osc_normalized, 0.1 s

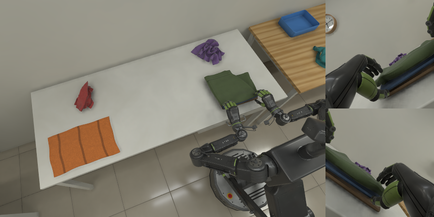R 445 -136 861, 78 5 -62, 62 7 78, 41, tips 15 16 125, 21 72 125, 4 72 125, -13 73 122, -27 75 109. L 455 69 862, 77 -16 -62, -61 11 -79, 46, tips 14 -11 125, 21 -72 125, 4 -73 125, -13 -73 122, -27 -75 110. Base. Camera 81 685 2066, 40 -15 -90, -39 -92 -2

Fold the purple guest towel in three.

[-0.013, 0.002, 0.006, 0.005, 0.015, 0.001, 0.13, 0.000, 0.000, 0.000, 0.000, 0.000, 0.000, 0.000, 0.000, 0.000, 0.000, 0.000, 0.000, 0.000, 0.000, 0.000, -0.027, 0.000, 0.015, 0.000, 0.030, -0.002, 0.13, 0.003, -0.007, -0.002, 0.000, 0.000, 0.000, 0.000, 0.000, 0.000, 0.000, 0.000, 0.000, 0.000, 0.000, 0.000, 0.000, 0.000, 0.000]
